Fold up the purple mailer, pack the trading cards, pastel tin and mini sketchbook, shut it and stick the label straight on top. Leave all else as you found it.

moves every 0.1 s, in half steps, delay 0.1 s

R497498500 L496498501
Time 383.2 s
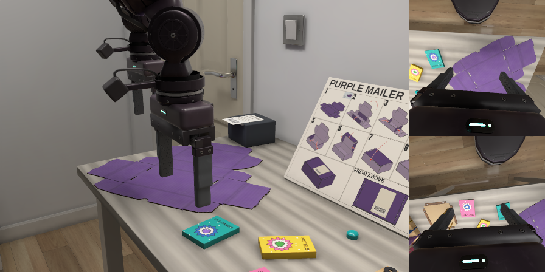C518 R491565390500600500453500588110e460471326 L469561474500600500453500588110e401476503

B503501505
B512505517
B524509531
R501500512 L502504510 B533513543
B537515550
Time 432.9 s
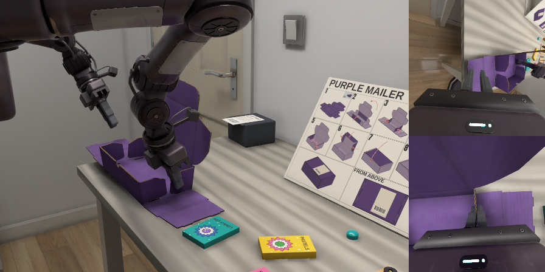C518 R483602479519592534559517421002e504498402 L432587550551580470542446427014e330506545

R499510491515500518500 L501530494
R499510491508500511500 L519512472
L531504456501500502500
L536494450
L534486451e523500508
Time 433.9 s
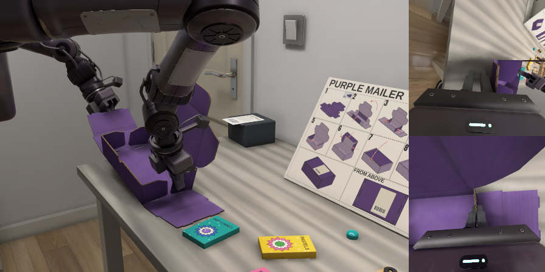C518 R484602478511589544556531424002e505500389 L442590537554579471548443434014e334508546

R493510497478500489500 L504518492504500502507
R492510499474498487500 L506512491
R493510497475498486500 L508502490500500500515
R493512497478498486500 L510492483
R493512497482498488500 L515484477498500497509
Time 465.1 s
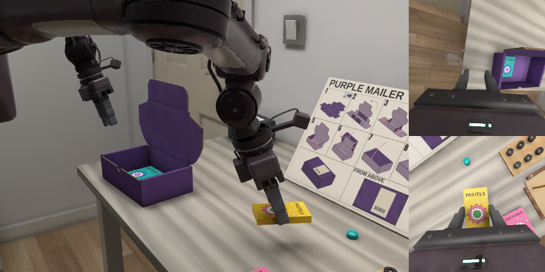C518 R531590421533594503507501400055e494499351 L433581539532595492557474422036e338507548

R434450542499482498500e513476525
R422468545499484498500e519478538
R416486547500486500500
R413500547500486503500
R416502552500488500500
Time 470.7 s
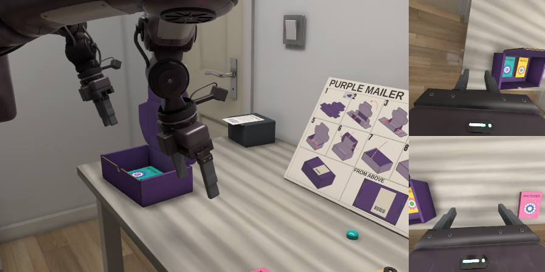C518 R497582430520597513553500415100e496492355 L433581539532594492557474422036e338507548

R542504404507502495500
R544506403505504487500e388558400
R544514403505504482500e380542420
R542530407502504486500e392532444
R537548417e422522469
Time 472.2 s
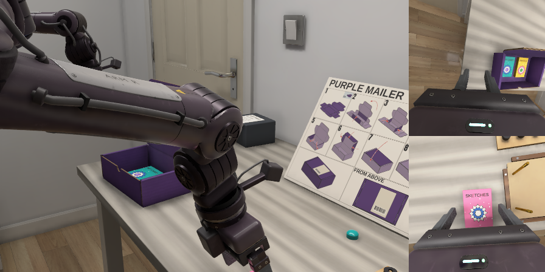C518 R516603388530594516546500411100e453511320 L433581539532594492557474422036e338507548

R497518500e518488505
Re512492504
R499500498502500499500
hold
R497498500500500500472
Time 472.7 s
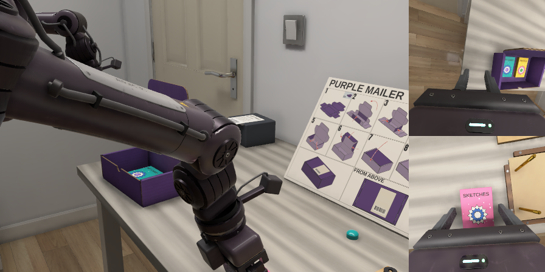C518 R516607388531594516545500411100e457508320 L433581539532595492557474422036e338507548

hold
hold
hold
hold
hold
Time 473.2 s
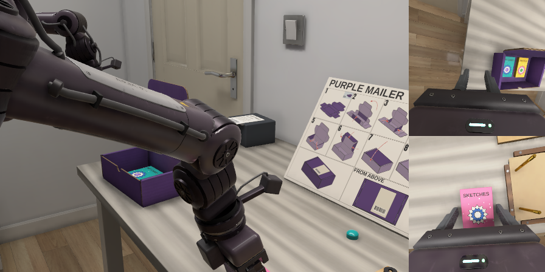C518 R516607388531594515545500411081e457508320 L433581539532595492557474422036e338507548

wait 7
R497498500
hold
hold
R495458503
R493420507
R489422512e487504495
R487438519500498500500e501504502
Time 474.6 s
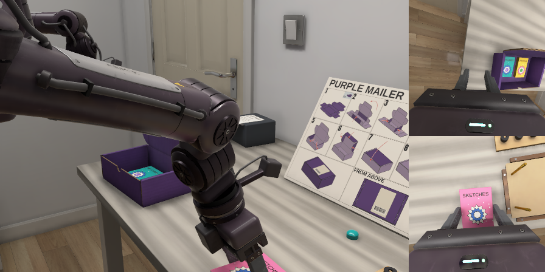C518 R516601389531594516545500411074e454508319 L433581539532595492557474422036e338507548

R481438535500496503500e523502508
R474434553499496506500
R465444569497496510500
R460458579495496513500
R457474584494496516500
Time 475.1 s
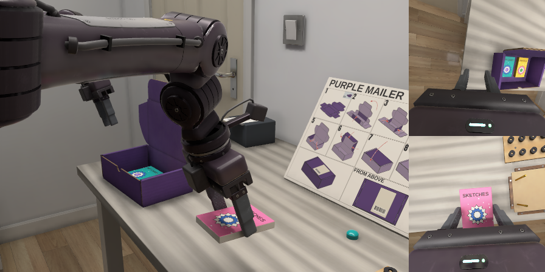C518 R510581401527595516548501412074e462507323 L433581539532595492557474422036e338507548

R453484587493496515500
R453490587494498509500
R453494587493498505500
R452496588496496498500e580462620
R453496589501496494500e562450623
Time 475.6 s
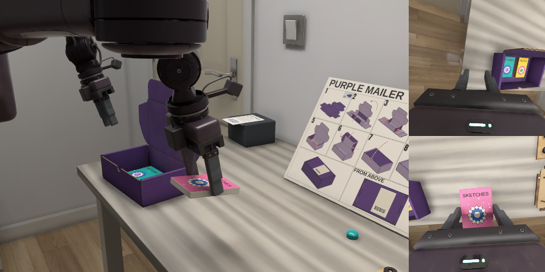C518 R498577425516598510551500414074e491499346 L433581539532595492557474422036e338507548

R455496588503498490500e548446627
R455498588506498488500e535454632
R453502589511496488500e519460631
R453506587511496488500e506464633
R453506587509496491500e495480631
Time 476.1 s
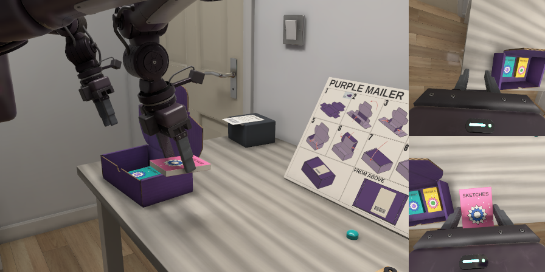C518 R486577450525596514553499415074e503486381 L433581539532595492557474422036e338507548

R455508588507496495500e486496622
R455510588503496498500e476490615
R455510586e466482607
R455508586500496500500e461494598
R455508586e460508589
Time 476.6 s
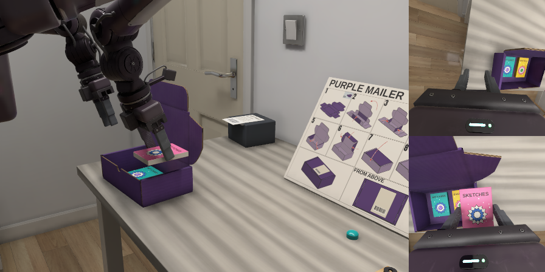C518 R473580475529594519555499417074e498481416 L433581539532595492557474422036e338507548

R455508586501496502500
R458506579503496500500
R473504546
hold
R502498496
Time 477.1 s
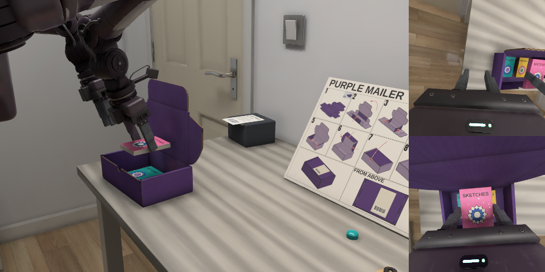C518 R463583496528594520558500418074e487484436 L433581540532594491557474422036e338507548

hold
R500504497500498500500
R501534494
R501564492500498500500
R501574492
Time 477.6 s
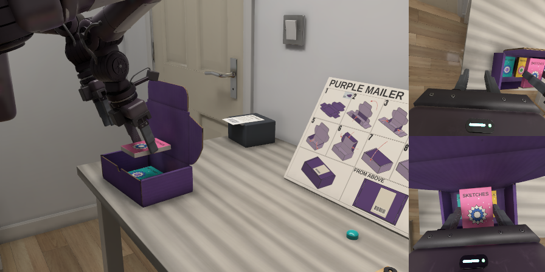C518 R463586497528594520559500419074e488486436 L433581539532594492557474422036e338507548

R501568494
R499550496e494526512
R498530497501500502511
R499512498
R500502497
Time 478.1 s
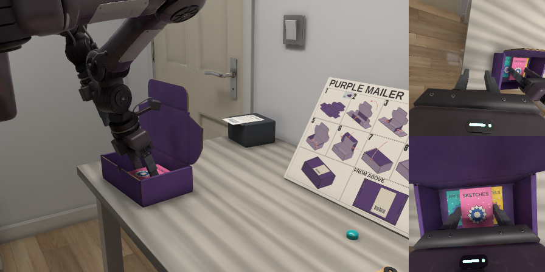C518 R463602496528594520559500419074e487495439 L433581539532594492557474422036e338507548

hold
hold
hold
hold
hold
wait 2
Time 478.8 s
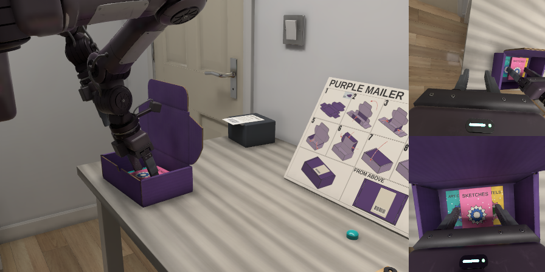C518 R463603496527594520559500419085e487495439 L433581539532594492557474422036e338507548

R501498494
hold
hold
hold
R500476500 L511488495504522502500
R498454501499496498500 L523478491507544507500
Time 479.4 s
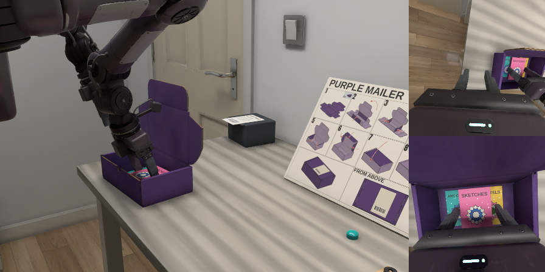C518 R463603496527594520559500419085e487495438 L433581539532594492557474422036e338507548

R500448497494476502500 L528474488509552506500e560482512
R503448490488452504460 L528474488509552506500e561464511
R512438472488444504460 L528472488509550506500
R519426455486444505460 L528472488509550506500e563452502
R522424445486442505500 L525474487509550506500e565436496
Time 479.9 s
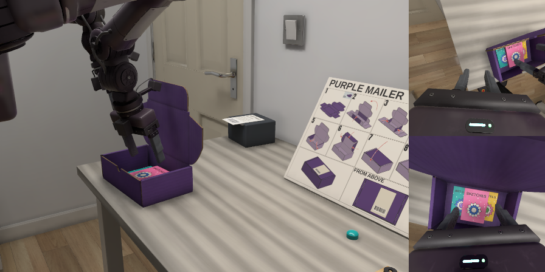C518 R464588494520596521580496441085e491484430 L440575537521597487516483403036e352501550

R525428441486442505460 L527472490509550506500e565438491
R528432439485444503471 L525474490509550506500e566446486
R533434443485444503500 L526474492509550506500e564440479
R539444455485442503500 L526474492509550506500e566440473
R549452468485442503500 L526474489509552506500e566446468
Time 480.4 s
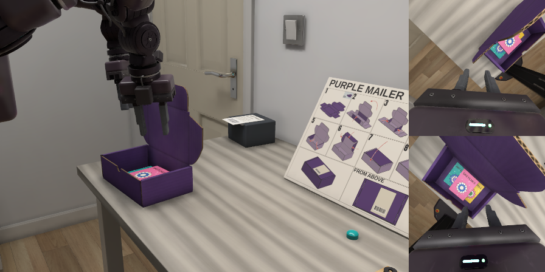C518 R471570480507598516599495487041e496469406 L447569535510599487473490404036e369484547

R561464489485442503500 L526476489509552506500e563452465
R571476511486442505500 L526476492509550506500e561462465
R576486525485442503500 L526474492509550506500
R573490527487446502500 L523476494508546504500
R544492518491468501500 L512484496505528504500
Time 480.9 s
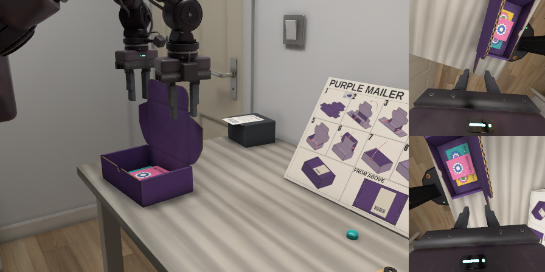C518 R490560477497600502588502547036e493464405 L456561533498600495427495431036e384471538

R512496504497490500500 L499494496501510502500
R498498497 L497498495
hold
hold
hold
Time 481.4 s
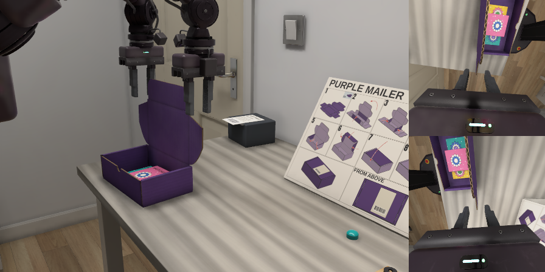C518 R496559479497600497581504559036e492463410 L458559532496600497419495442036e388469535

R498502501
hold
hold
hold
hold
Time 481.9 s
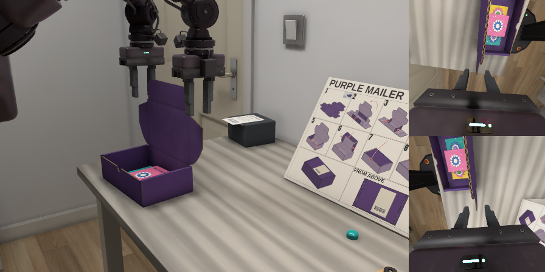C518 R496559480497600497581504559036e492463410 L458560532496600497419495441036e388469535

hold
R496530501500498500500 L496530498
R493560500e518546519 L493558497502500499500
R494560499e519548516 L494558499
R496540498500500500464 L497540500500500500464
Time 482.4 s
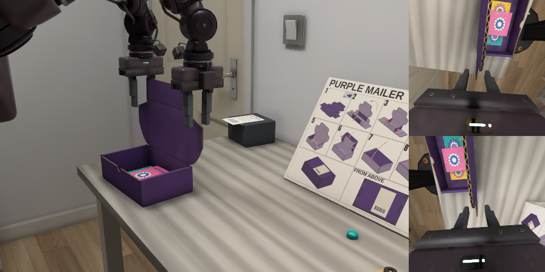C518 R495568480496600497580505559036e494467412 L457568532496600497419496441036e388473536

R496518498 L498520497
R497504495
L496498498
hold
hold
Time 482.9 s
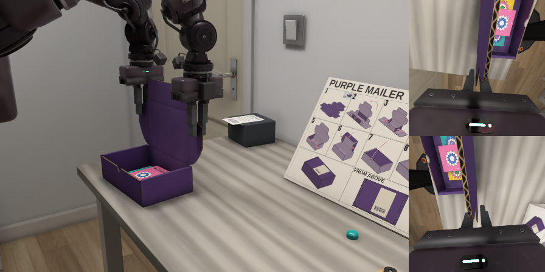C518 R495572479497600497580504560007e495471412 L457572532496600497419496442004e389476537

hold
hold
R497500500500504500500 L499500498502496499500
R502500503500522500500 L501498502503478500500
R505498507499540498500 L508498504503458500500
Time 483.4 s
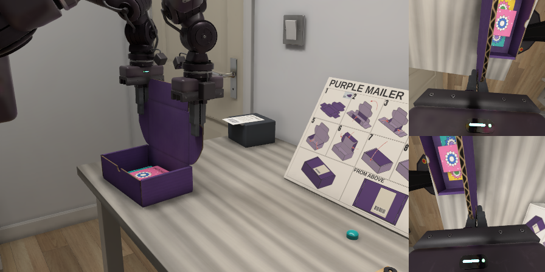C518 R495572480496600497582505557002e495471413 L457572532496600497421496439002e389476537

R506498508500550497500 L510500503503450498500
R506500508502552496500 L510500500505448497500
R504500509504552495500 L510500500505448497500
R502500510504552495500 L512500499505448494500
R501500512505552494500 L510500498505448494500
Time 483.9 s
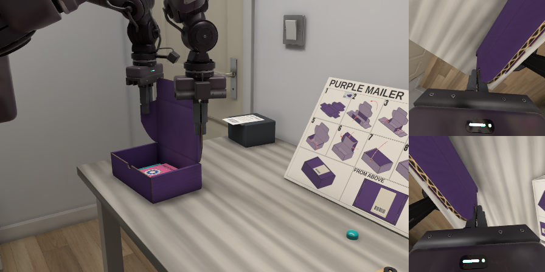C518 R497572482499600499599501513002e496474413 L460572533499600499458499409002e390479538

R501502512507552493500 L512502496506450491500
R499502513509552491500 L511502495505450489500
R499504513511552492500 L513504494505448487500e500508503
R499504516513552491500 L514504495504448485500
R499506516514552492500e502510506 L514506495504448485500
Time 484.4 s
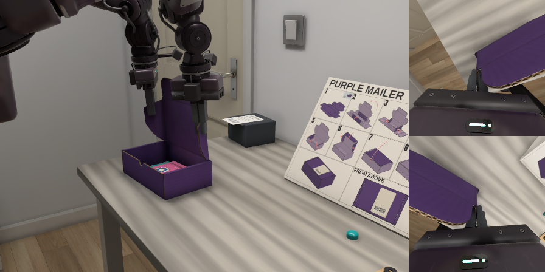C518 R497572486507600505593495463002e498478412 L464572532508600506507505400002e388482540

R499506516516552491500 L515506494505450482500
R500508517518550490500 L515508494503450480500
R500508517520550491500 L518508495503450476500
R500510517524546488500 L517510496504454475500
R493514505525528483500 L503514493510472473500
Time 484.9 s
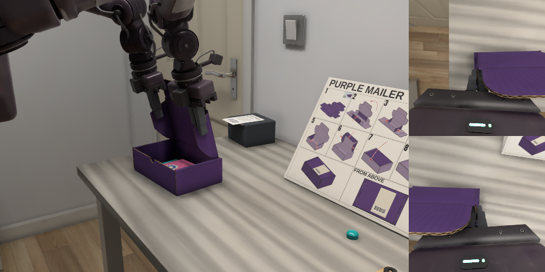C518 R498575491521597515564498423002e499481413 L469574531521597516553502415002e387486542

R487518492523510477500 L489516488516490471500
R482520485520502473500 L481520487519498472500
R482520485520500473500 L482520488520500473500
R485522489520500473500e497512520 L485522489520500473500
R488522489519500472500 L489522491521500471500
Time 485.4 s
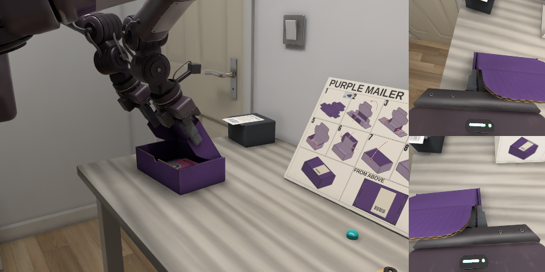C518 R494580489545583532558501418002e500484413 L466580528545583533560499420002e380491545

R489524491519500472500 L490522492519500472500
R489524491520500473500 L490524492520500473500e497522502
R491524491522500472500 L491524491522502472500e509508499
R493524493519500475500 L493522493519500475500
R493514497511500485500 L493512497511500485500
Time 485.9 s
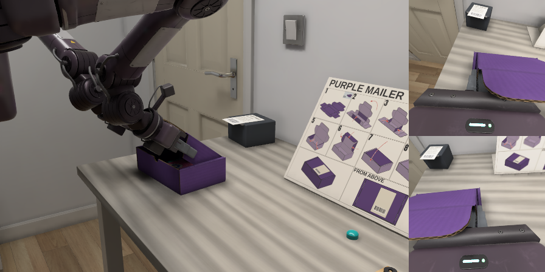C518 R492586487564561547558501419002e497492424 L463586526565560547559499420002e378496547

hold
hold
hold
hold
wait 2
L499494498
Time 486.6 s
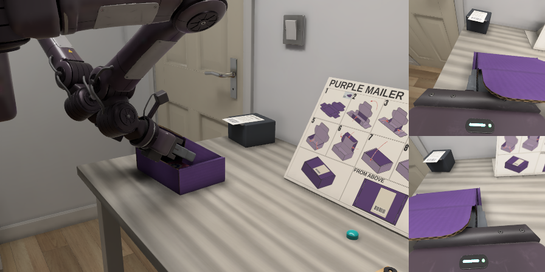C518 R491588487567556549558501419002e495498428 L463588526567556549559499419002e381494545

hold
hold
hold
L499498498499500498516
hold
hold
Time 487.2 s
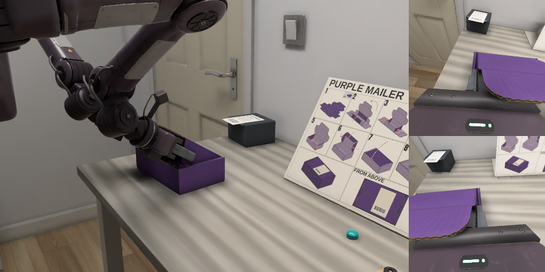C518 R491588487567556549558501419002e495498428 L463587526567556549559499419002e381494545

hold
L499498496500500500500
hold
L484486487
L455462468
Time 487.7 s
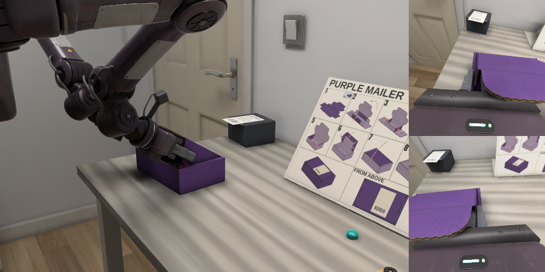C518 R491588487567556549558501419002e495498428 L463587526567556549559499419018e381495545

L441454483
L440468530
L457468550495498503500e434434500
L480456534485498510500e400498511
L492450516479498515500e412532513
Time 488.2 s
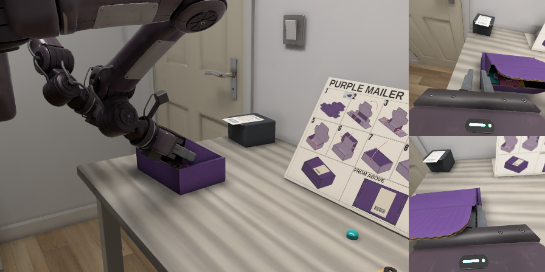C518 R491588487567556548558501419002e495498428 L450577529567557548560498420018e367484547

L495448511478496518500e455508502
L505444494478496518540e504474495
L518440470478496518540e539454490
L529442450478496518540e562446483
L537452437478498518540
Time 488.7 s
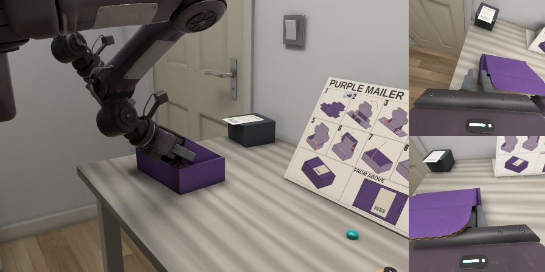C518 R491588487567556548558501419002e495498427 L451563529555575535562490422018e357483548

L549472434478498518540
L558494437478498518540
L565514439478498518540
L571526440477496516540
L549530448481500511531
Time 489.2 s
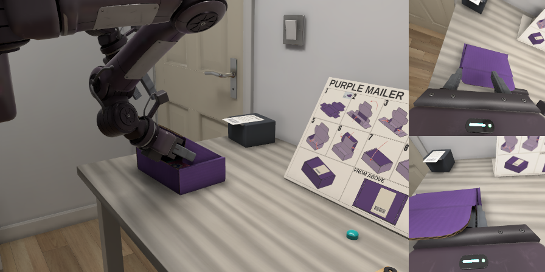C518 R491588487567556548558501419002e495498428 L465558512540590519567485427075e380476541

L507530465489504505500
L483520483494504499500
L487508495e493502505
hold
hold
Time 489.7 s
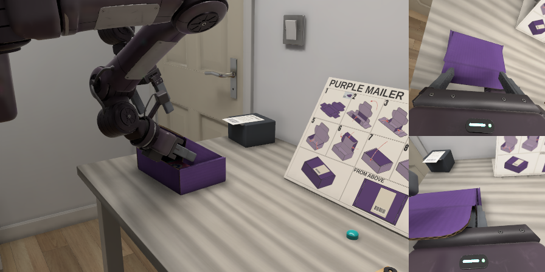C518 R492588487567556548558501419002e495498428 L469564504536593509567481428106e387479539

hold
hold
hold
L497500500
hold
hold
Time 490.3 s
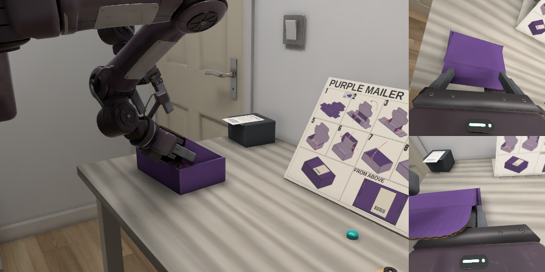C518 R491588487567556548558501419002e495498428 L469564504536593509566481428106e387479539

hold
R498498497502500499516
hold
hold
hold
hold
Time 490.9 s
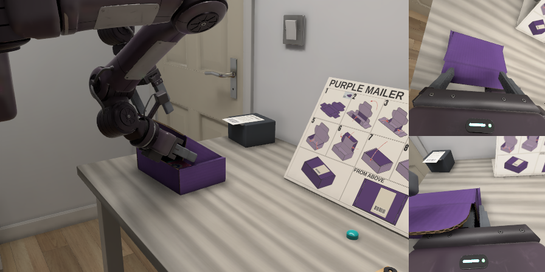C518 R492588487567556549558501419017e495498428 L469564504536593509566481428106e387479539

hold
R487492492
R471480484e485486523
R458472476501498502500e440428574 Le504502499
R462468470500500500500e412400591
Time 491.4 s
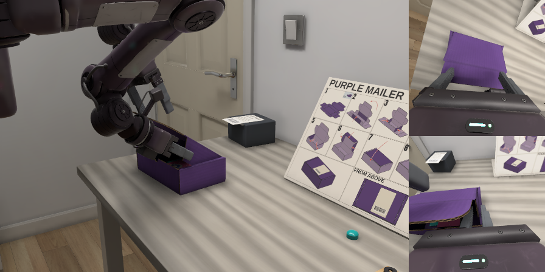C518 R488585485566556549558502419018e494498430 L470564504536593509566482428106e387478540

R501470450e453424531
R537474435e517444461 L497498500500500500500
R546488451496496505500e548444415 L499508491
R539496482494490512500e550430387 L495514486501502502500
R529496506494486516500e547444372 L489516488498504501500
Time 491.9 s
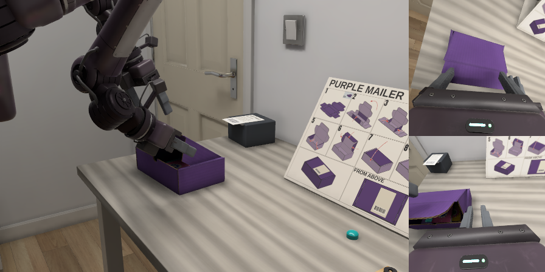C518 R492579474564559550560502420018e488477432 L469565504535593509566482427106e387479539

R523494515494484516500e553482353 L486518490498506501500
R527492520494480519500e549514343 L483524490502506503500
R532490524493476522540e529520367 L484530487505508504500
R531492544493472525540e516526415 L485532486506508505500
R524494569491472526540e515540462 L484534487507508507500
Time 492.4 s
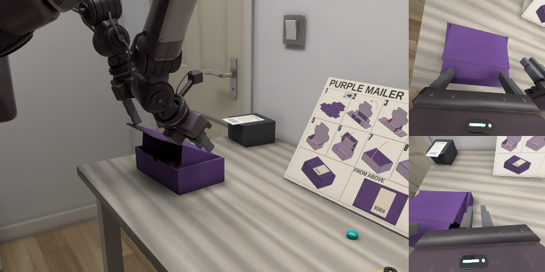C518 R501578479543572555572509432018e500473394 L465572501533594509562486423106e389481539

R511500585490472527540e517550503 L484540492507508510500
R498506592488472528540e514552534 L485542493507506510500
R487512582488472528540e510554549 L488542494509504509500
R478518569490472527540e505548555 L488542494509502509500
R473524558491472529538 L491538494505502507500
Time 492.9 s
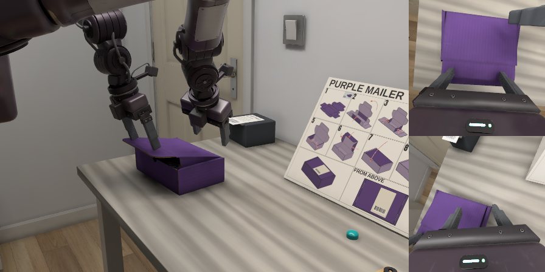C518 R503580502507584554584524451078e503486396 L462583498525596515558498418106e397485535

R466530553491474529500 L492534496
R462534554490474527500 L493524497
R462536554490472527500 L496508498500500500500
R472538537493480517500
R484544512493494505500 L497500500
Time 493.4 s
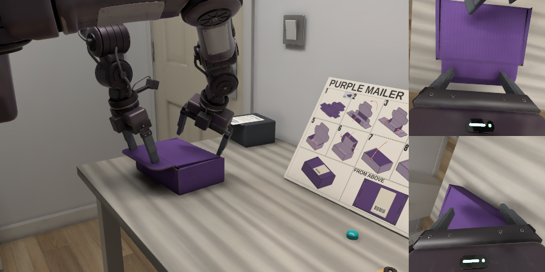C518 R494590517472586543585543470109e500495416 L461590498523596516557500418106e401489534

R492538496495500496500 L496510498
R494524495497500495500 L495524496
R496512498498500497500 L496528498
L501526502
R498504497 L502526503498500501500
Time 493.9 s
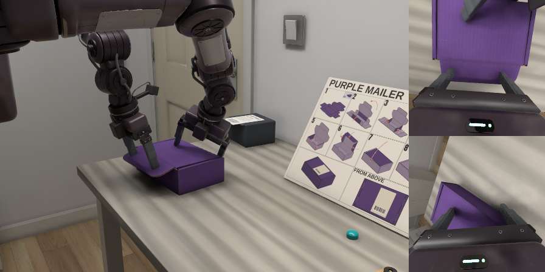C518 R493597517472588539586541470109e498500423 L461593498523596517557500418106e401491534

R498504497501500502500 L505528504
L505526504
R500502497503500500500 L500520500497500502500
R500502497503500500500 L481518487491500511500
L455516468482500523500
